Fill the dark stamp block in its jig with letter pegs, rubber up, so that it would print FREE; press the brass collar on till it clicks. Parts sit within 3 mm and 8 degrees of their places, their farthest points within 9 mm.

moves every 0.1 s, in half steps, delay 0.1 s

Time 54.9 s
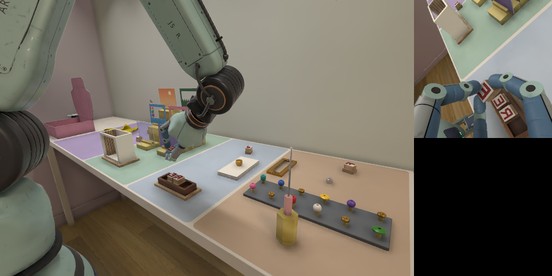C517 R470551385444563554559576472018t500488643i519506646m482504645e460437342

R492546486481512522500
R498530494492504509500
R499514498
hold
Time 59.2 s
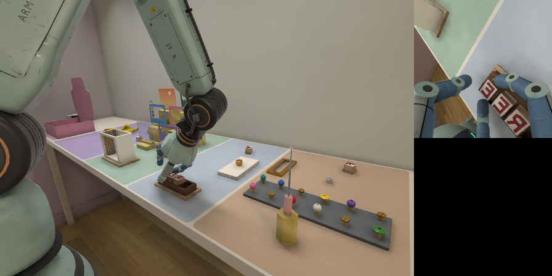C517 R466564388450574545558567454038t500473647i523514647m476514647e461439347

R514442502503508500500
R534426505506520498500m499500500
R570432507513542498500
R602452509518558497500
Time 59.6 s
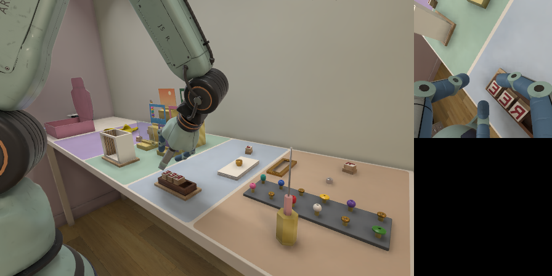C517 R471550389456573553553568450044t500470647i526515646m474515646e450433340

R623470508519566496500
R626484505519566496500
R628494501515566496500
R633498498512566496500
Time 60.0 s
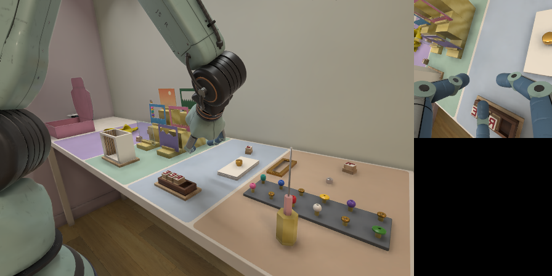C517 R495544392485566574531574441044t500470647i526515646m474515646e452433338

R630504493509562496500
R630506490508562497500
R630508490507562500500
R633512488507562500500
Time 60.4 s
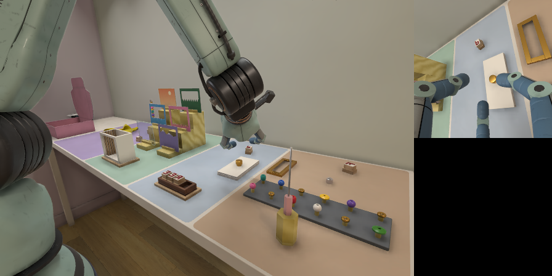C517 R528544391526559576500579439044t500470647i526515646m474515646e461437339

R632514486508560501500
R631516484508560501500
R630522483511556502500
R628528484512554503500
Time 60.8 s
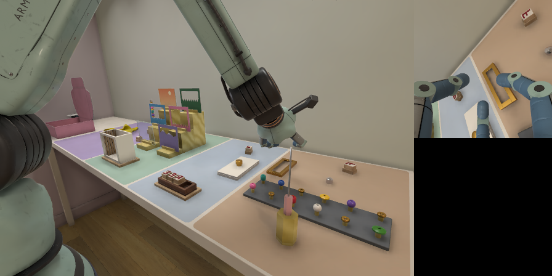C517 R558547387556556562474582450044t500470647i526515646m474515646e472444342

R626538485512550503500
R617546490512542503500
R595550496511528502500
R572550503508518501500
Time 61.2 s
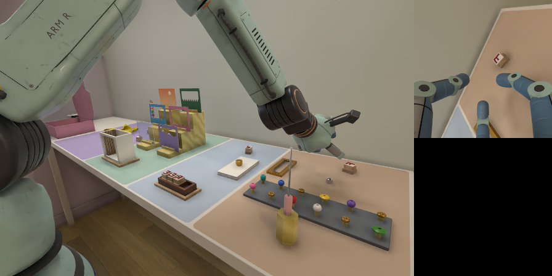C517 R584555384572553546457585469044t500470647i526515646m474515646e485457346

R545540506
R522528509500504500500
R508516504
hold
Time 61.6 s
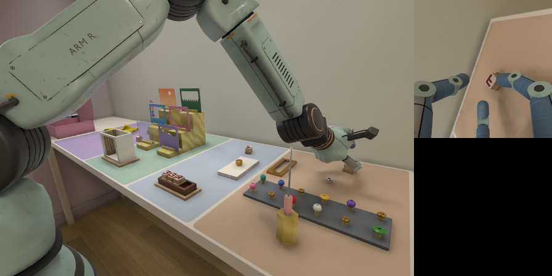C517 R593563386574552543455586474044t500470647i526515646m474515646e491463348

hold
hold
R506508505
R514516509
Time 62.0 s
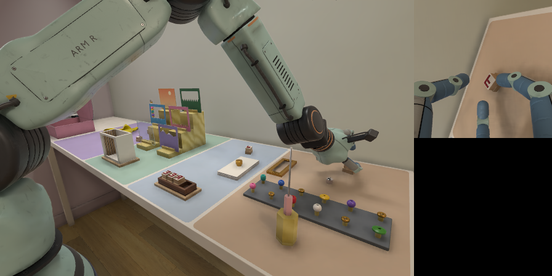C517 R594563386574552543455586474044t500470647i526515646m474515646e491464348

R521524512
R522524513
R518520511
R513512508
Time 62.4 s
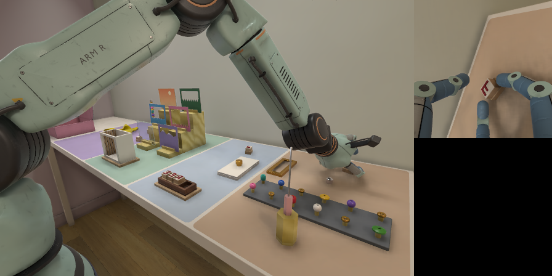C517 R598568389574552543455586474044t500470647i526515646m474515646e495470349

R508506504
hold
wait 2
Rt500512500i490494500m510494500
Rt500503499i497498499m503498499
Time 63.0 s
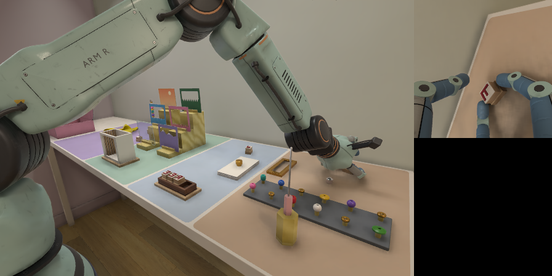C517 R599569389574552543455586474044t500470647i526515646m474515646e495471350

Rt500506498i492495497m508495497
Rt500505500i496498500m504498500
Rt500503501i498499501m502499501
Rt500502501i503502501m497502501
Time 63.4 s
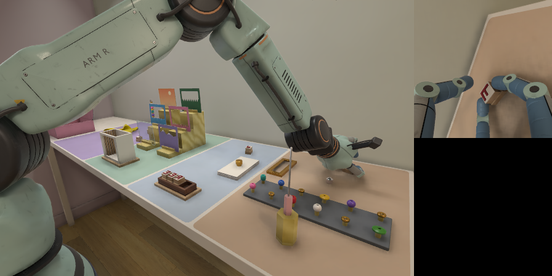C517 R599569389574552543455586474027t500479646i519510646m481511646e495471350

Ri499500499m501500499
Rt500504498i493497497m507496497
Rt500510496i486493495m514492495
Rt500510495i486492494m514492494
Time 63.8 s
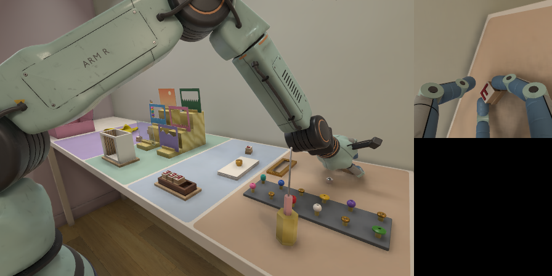C517 R599569389574552543455586474024t500481646i518510645m482510645e495471350

Rt500507497
hold
hold
hold
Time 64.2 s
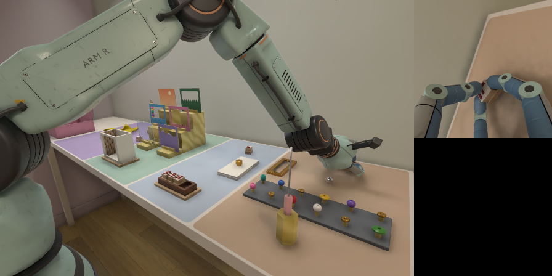C517 R599569389574552543455586474015t500490642i517505645m482505645e495471350

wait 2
R500486500500498500500
R497468500497496500500
R490444503486486495500
R481428504473472490500
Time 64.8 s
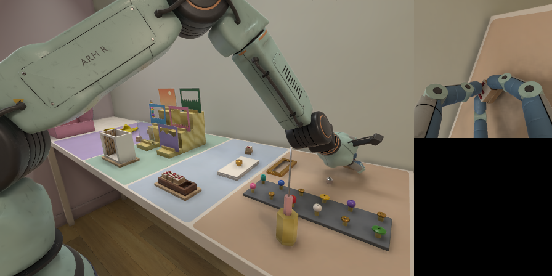C517 R598564389573552544457585471015t500490642i517505645m482505645e492466349

R469426506459458486500
R459430506447448482500
R455438506442448483500
R455448506444450485500
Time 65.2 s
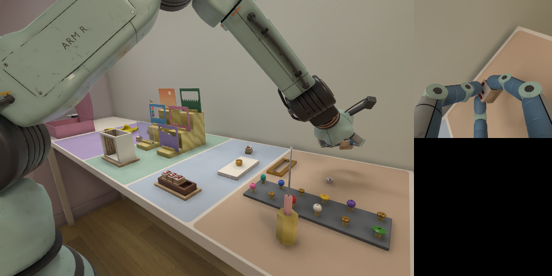C517 R592550390566558548478576439015t500490642i517505645m482505645e486457346

R455456504445452484500
R456462501446456485500
R457466500448460487500
R458470497448462487500
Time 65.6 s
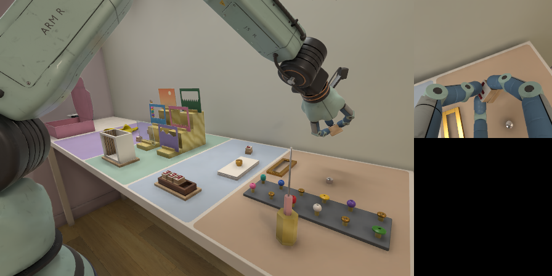C517 R583540391558569544513545412015t500490642i517505645m482505645e476448345

R456474495448464487500
R455478494450466487500
R457482492450468487500
R457486492450468487500
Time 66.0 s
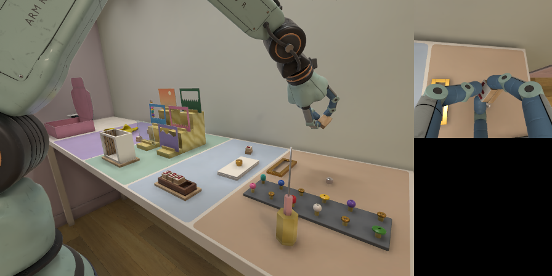C517 R572533390555578530544503410015t500490642i517505645m482505645e464440346

R457486492449468486500
R457486492449468486500
R455488496448466484500
R450490497444462482500
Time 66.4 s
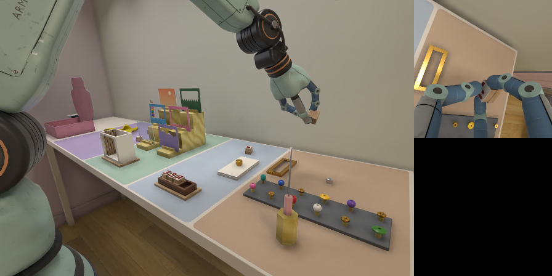C517 R562530388559579515563467429015t500490642i517505645m482505645e456436346

R446492498440458483500
R442494499437456482500
R433498498430452483500
R426504498422452486500
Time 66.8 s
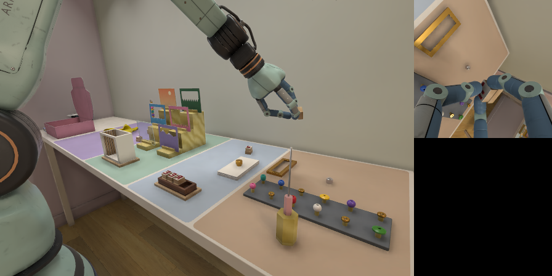C517 R552528387566575502571438468015t500490642i517505645m482505645e449433345

R420508497417450490500
R419512496418450497500
R415518496418452504500
R414522499418454511500
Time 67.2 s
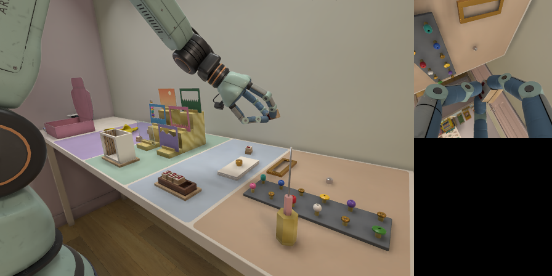C517 R532530386575564486563436543015t500490642i517505645m482505645e442431345

R414526499417454520500
R416528498420458527500
R413532498421460532500
R416534501424460535500
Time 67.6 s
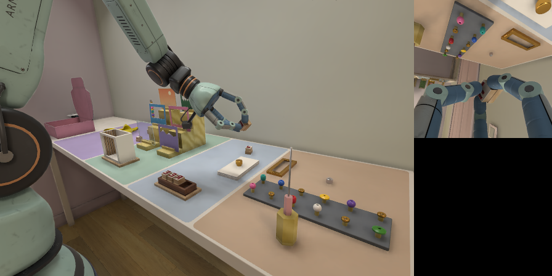C517 R513535385574562474544485589015t500490642i517505645m482505645e440432349

R417536500423460538500
R419536498423462540500
R423538498422462539500
R426540498420464537500
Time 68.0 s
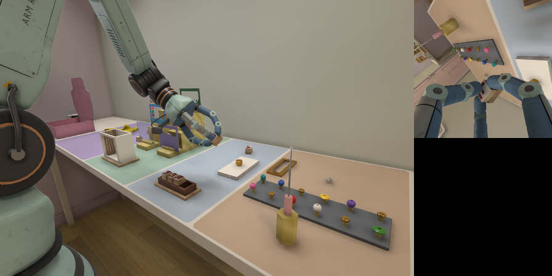C517 R495542384569560459511547588015t500490642i517505645m482505645e440436359

R433540498419468536500
R440540497424472532500
R450546497434478525500
R465548496450486517500
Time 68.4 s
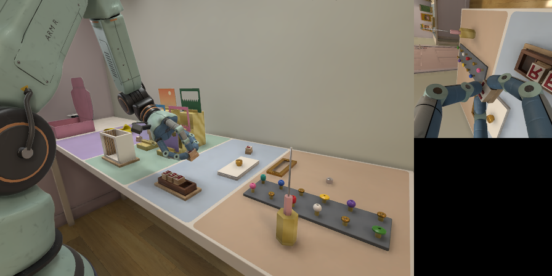C517 R481550383568547444478586545015t500490642i517505645m482505645e438446376

R480540497473492510500
R492528499488496504500
R499516498
hold
